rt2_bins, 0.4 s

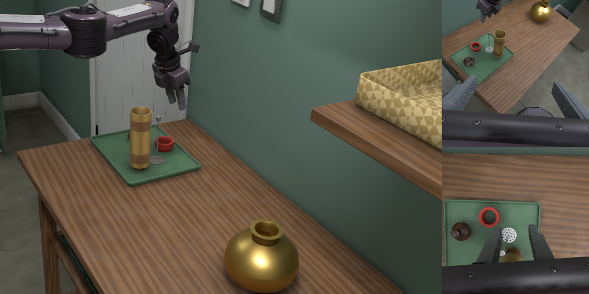R 694 -316 204, 29 -4 -96, -15 -99 0, 38. L 417 27 468, 20 -71 -68, -91 -39 13, 110. Base. Camera -323 -1287 837, 69 54 -48, 65 -75 10

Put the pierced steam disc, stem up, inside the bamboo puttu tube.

0 112 144 119 128 128 134 167 128 128 128 128 128 128 0 128 128 128
